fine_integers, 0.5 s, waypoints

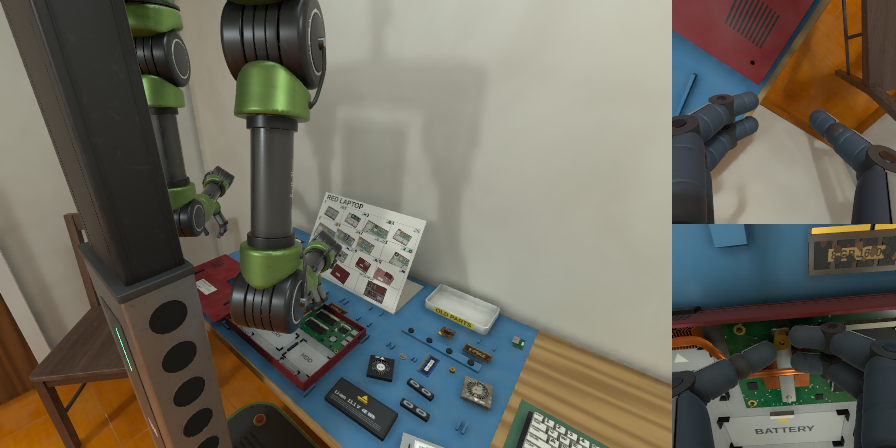R 281 -39 24, 0 -1 -100, 0 -100 1, 9, tips 0 -14 130, 12 12 131, -12 12 131. L 265 489 108, 0 0 -100, -50 87 0, 42, tips 0 30 146, 12 -29 146, -12 -29 147. Base. Camera -245 -623 652, 68 61 -41, 67 -74 0
28140,-3923,2376,31320,52,39,896,0,-1407,13008,1152,1213,13078,-1152,1187,13118,26518,48862,10793,8123,-30348,4,4203,0,3016,14553,1151,-2900,14650,-1151,-2894,14664,0,0,0

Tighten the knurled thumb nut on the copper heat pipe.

28195,-3932,2375,31375,1266,46,0,0,-180,12369,1151,369,12644,-1152,211,12700,26523,48855,10793,8045,-30303,-35,4277,0,3055,14545,1151,-2960,14658,-1152,-2952,14672,1,64,0
